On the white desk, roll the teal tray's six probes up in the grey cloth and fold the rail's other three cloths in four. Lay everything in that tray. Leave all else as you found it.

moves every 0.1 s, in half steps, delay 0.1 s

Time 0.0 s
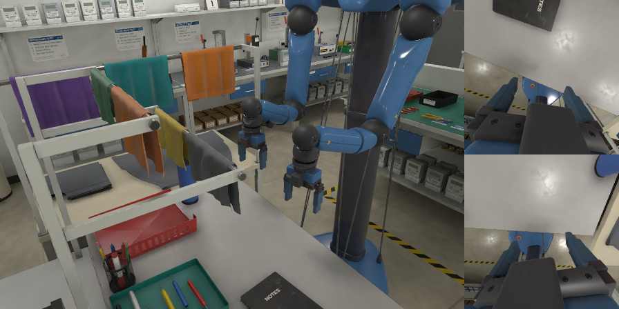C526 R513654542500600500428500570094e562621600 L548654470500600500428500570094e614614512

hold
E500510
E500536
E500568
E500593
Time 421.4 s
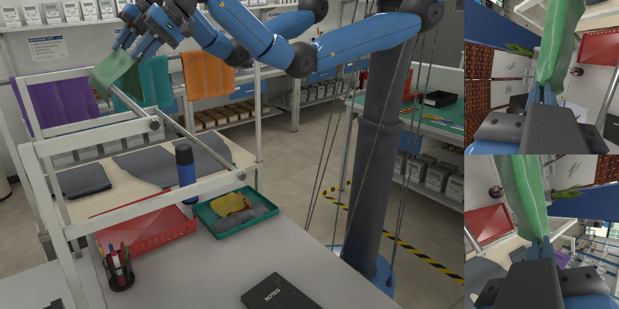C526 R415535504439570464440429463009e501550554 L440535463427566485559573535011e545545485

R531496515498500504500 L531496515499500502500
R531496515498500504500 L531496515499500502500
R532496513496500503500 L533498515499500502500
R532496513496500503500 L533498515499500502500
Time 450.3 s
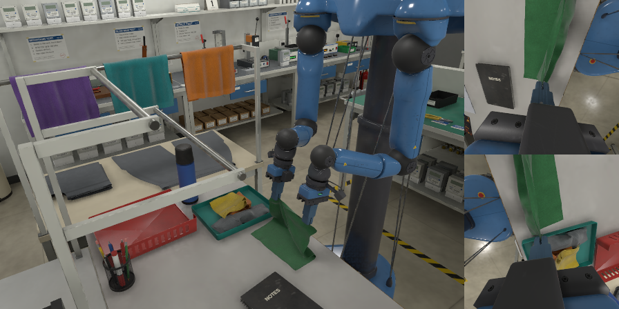C526 R532676513482598489417478449003e573638591 L554676476482598489584521551002e639638506

R516500512499500502500 L520500509
R518502513 L522502510
R518504513 L522502510497500501500
R519504511499500502500 L520502509
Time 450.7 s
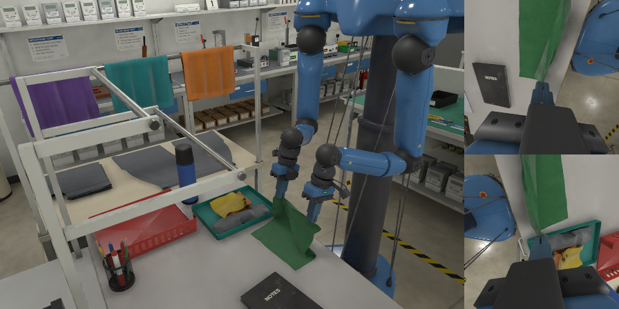C526 R537676515481597488417478449003e575639595 L558676479481598489584522550002e644637508

R518504513 L518504509
R516506512501502503500 L517506510499500502500
R516508512 L519506511
R516508512499500502500 L518508509497498501500
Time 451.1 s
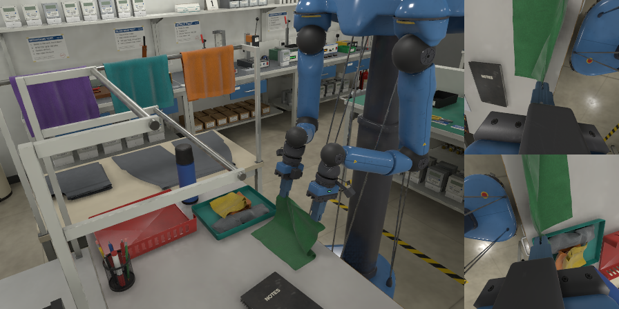C526 R540677518480597488417477450003e576639599 L562677481480597488583523550002e649636509

R510504507 L511504505
L504500502499500502500
L501500498
hold
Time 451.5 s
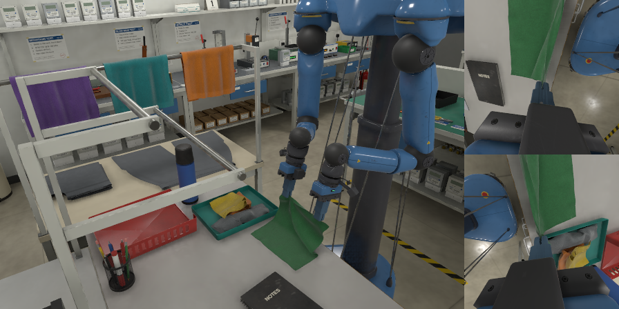C526 R543678519479597487417476450003e577638602 L565678483479597488583524550002e653635509

hold
hold
hold
hold
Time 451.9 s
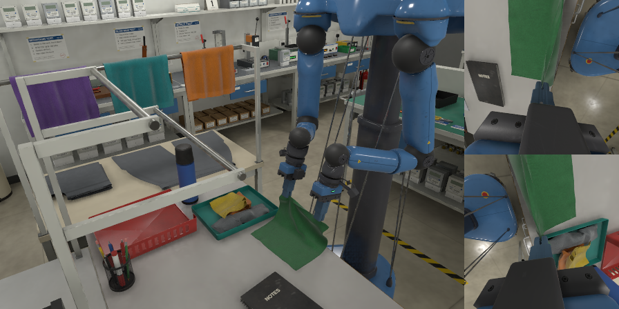C526 R543678519479597487417476450003e577638601 L565678482479597488583524550002e653635510

R499500502
hold
hold
hold
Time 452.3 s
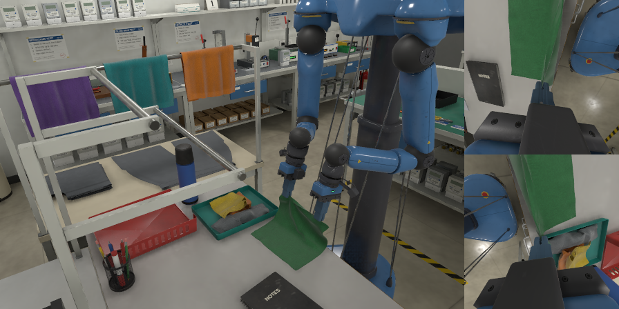C526 R543678519479597487417476450003e577638602 L565678482479597488583524550002e653635510

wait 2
R491502496504500497500 L492500494500498496500
R481502489505498494500 L484500488503498493500
R476502484506498492500 L479502483504498491500
R476502484505498494500 L479502483504498491500
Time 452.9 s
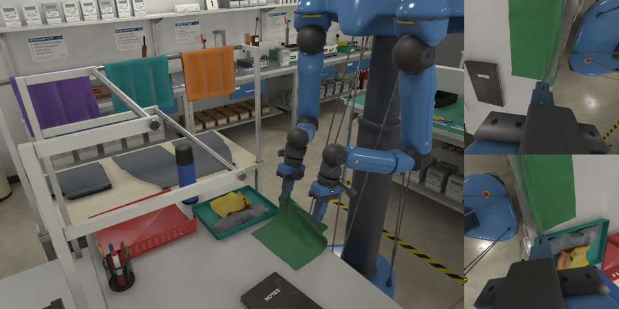C526 R541678518482598489417479449003e576639599 L563678482481598489583522551002e650636509

R478502485505498494500 L481502484503498493500
R480502486506498492500 L483502485503498493500
R480500486506498492500 L485502486504498491500
R480502486505498494500 L482502487503498493500
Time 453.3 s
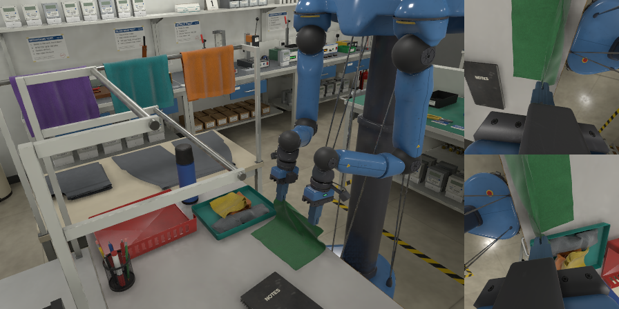C526 R536679515488599493416486447003e573638591 L559679478487599492584515553002e641638507

R477504487505498494500 L482504487503498493500
R478506485503498493500 L482504487503498493500
R478506485503498495500 L483506485505498494500
R480508486504498495500 L483508485505498494500
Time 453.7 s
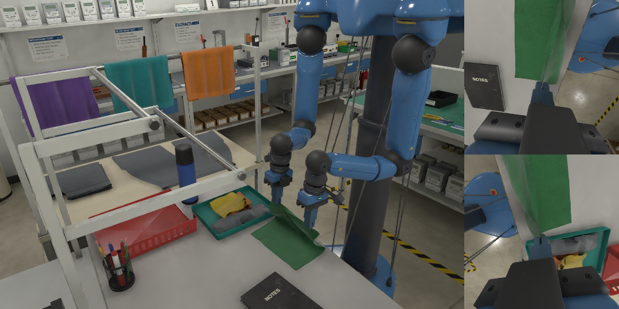C526 R532680511494600496417492446003e570638584 L555680476493600495583508555002e633639504

R480512486505498494500 L485510486503498493500
R478514485505498494500 L483512485503498495500
R480514486505498494500 L482514487503498495500
R479514488504500495500 L484516488503498493500
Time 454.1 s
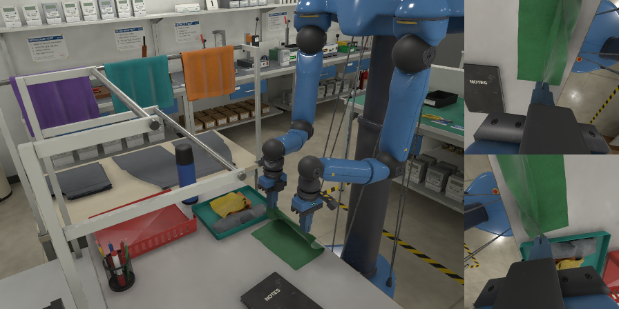C526 R528682508498600499417498444003e566636578 L551682473498600499583502556002e626638502

R479516488504500495500 L484516488503498493500
R482516487503498493500 L484516488505498494500
R482516487503498493500 L486516487505498494500
R483516490504498495500 L488514488503498495500
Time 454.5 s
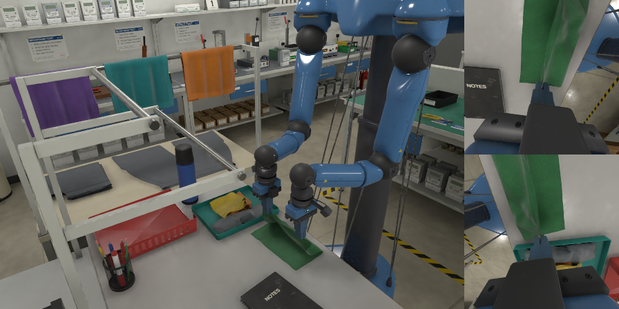C526 R523686505503600502418504443003e562634573 L548686470503600503582496557002e619638499

R485516490504498495500 L487516490503498495500
R485516490504498495500 L487516490503498495500
R485516490504498495500 L487518490502498496500
R483518490 L487518490502500496500
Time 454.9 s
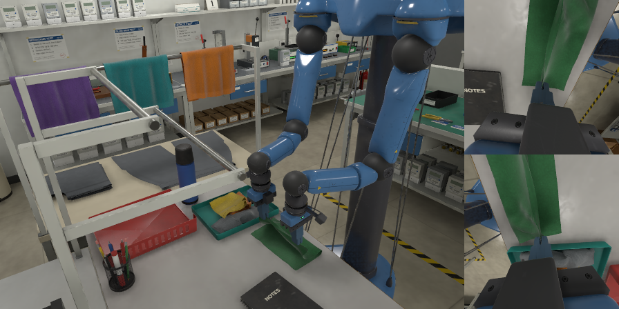C526 R520689503507600505419509442003e558632568 L545689468507600506581491558002e613637496

R485520490502500496500 L489518490503500495500
R486520491504498495500 L489518490503498495500
R486518491504498495500 L489520490502498496500
R488518492504500497500 L491520491502498496500
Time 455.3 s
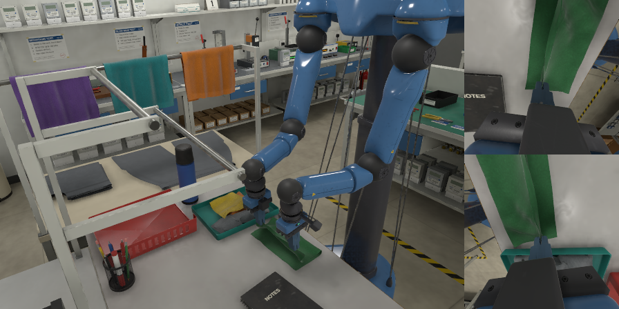C526 R517694500511599508420513442003e554629563 L542693466510599508580487558002e609636494

R490518493504500497500 L494518493503498495500
R491516496504498497500 L494516495503500495500
R492514498502498496500 L494514495502500496500
R494514499502500496500 L494514495
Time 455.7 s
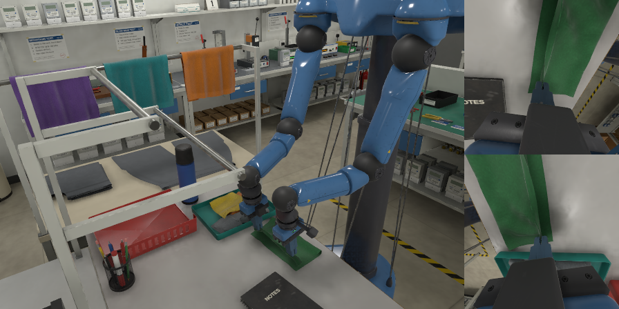C526 R514698498513599510421517442003e550626558 L540698464514598510579483559002e604634492

R495514497 L497514496501500498500
R495514497503500499500 L497514496501500498500
R495512497 L497512496501500498500
R496512500 L497512496501500498500
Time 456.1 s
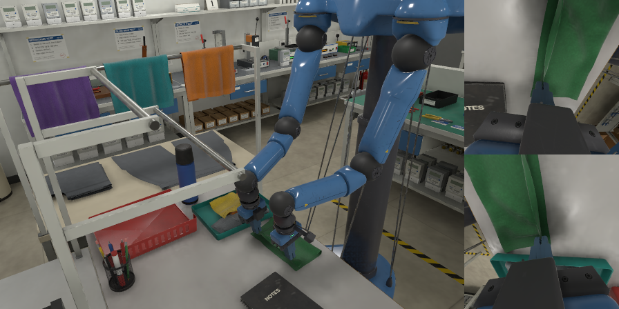C526 R513701498515598511421519442003e548624555 L539701463515598512579481559002e602633490

R497512501501500498500 L498512499501500498500
R497510501 L498512499
R497506501
R499504502502500501500
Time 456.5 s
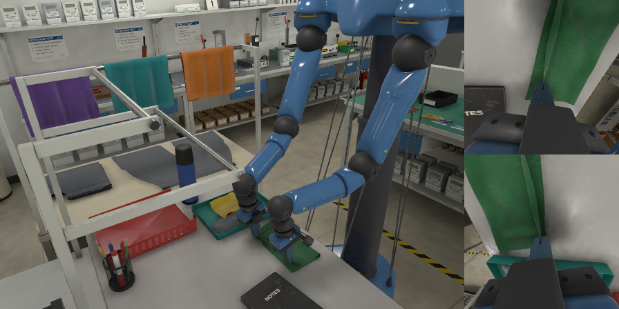C526 R512703497517598512421520442003e546622554 L538703463516598513578480558002e600632489

hold
R502500501
hold
R501500503500500500510 L503500499499500497510
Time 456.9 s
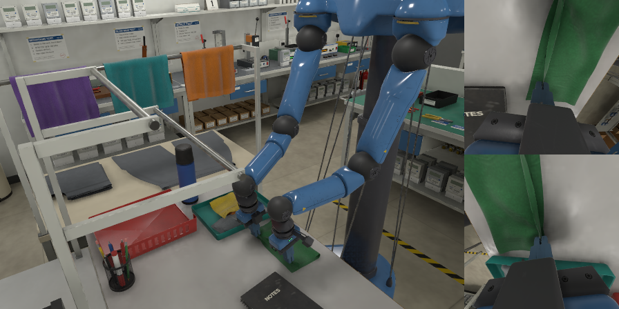C526 R512704497516598512421520442003e546622553 L538703463516598513579480558002e600632489

R499500502500500500506 L503500499499500497506
L500502500500500500500
R500500500
hold
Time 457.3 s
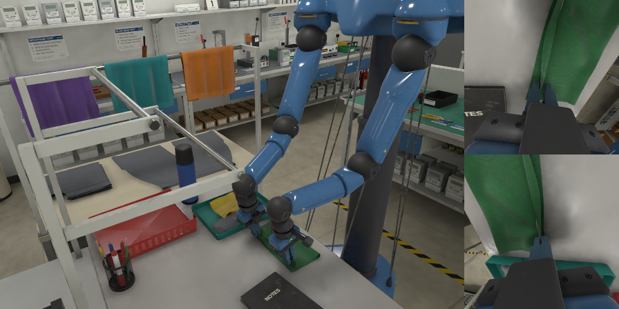C526 R512704498516598512421521442005e546622553 L538704463517598513578479559010e599632489

hold
R500500500500500500506 L500498500500500500507
hold
hold
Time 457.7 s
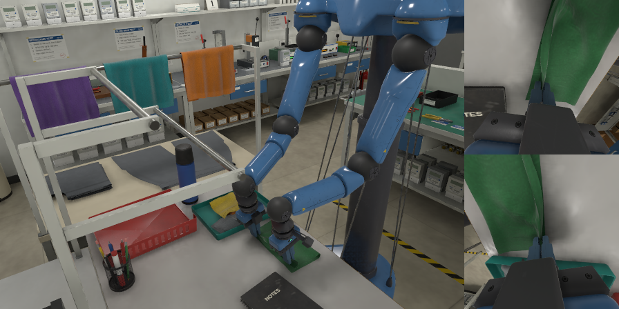C526 R512704498516598512421521442007e546622553 L538704463517598513578479559006e599632489

hold
hold
hold
R500500500500500500507 L500500500500500500507
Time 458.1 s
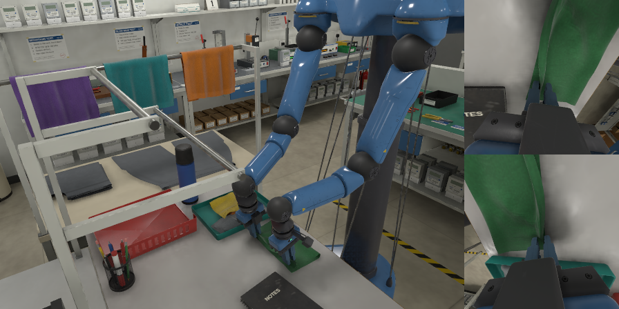C526 R512704498516598512421521442013e546622553 L538704463517598513578479559013e599632489

hold
R500500500500500500506 L500500500500500500506
R499500497
L498500499
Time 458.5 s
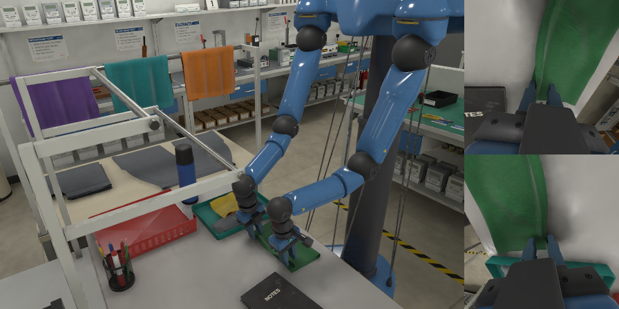C526 R512704498517598512421521442026e546622553 L538704463517598513578479559026e599632489

R496498498 L495498497499500502500
R493496497499500502500 L493498497
R489496495498500504500 L491496496496500503500
R490496493498500504503 L490494493496500503503
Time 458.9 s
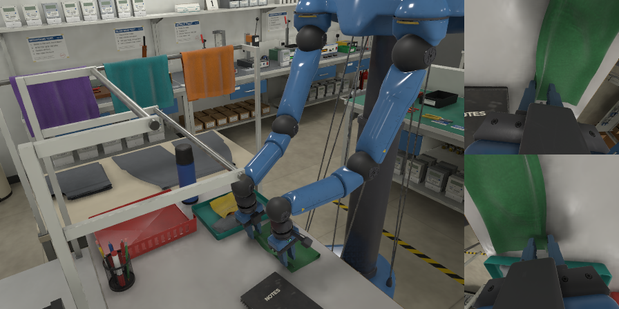C526 R511704497516598512421520442026e545621552 L537704462516598512578480559026e599632489

R491494496 L492494494
R495492497497500501504 L494492495498500504500
R496488498496500505500 L496488498497500505500
R498484499497500507500 L498484499496500505505
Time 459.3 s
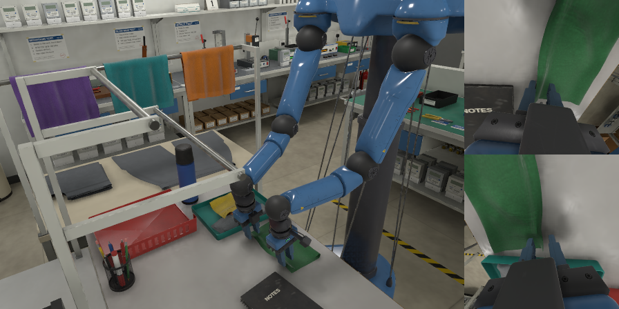C526 R509702496514599510421517442030e545621552 L535702461513599510579483559029e598632488

R498478499497500507500 L498478499496500505500
R498472499495500506500 L498472499495500506500
R498468499496500505503 L498468499495500506500
R500468500496500505500 L500468500496500505500
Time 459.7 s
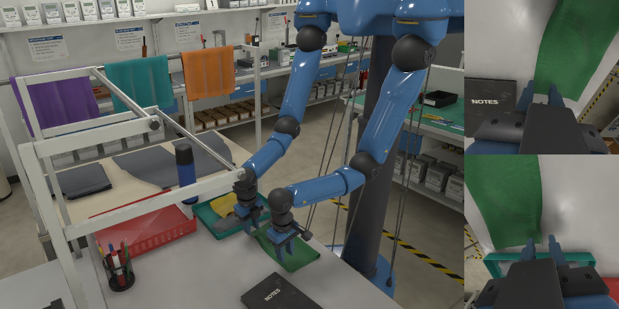C526 R509697495509599507420511441033e548624556 L534697461509599507580489560031e601633490

R501478498 L500480500498500504500
hold
hold
hold
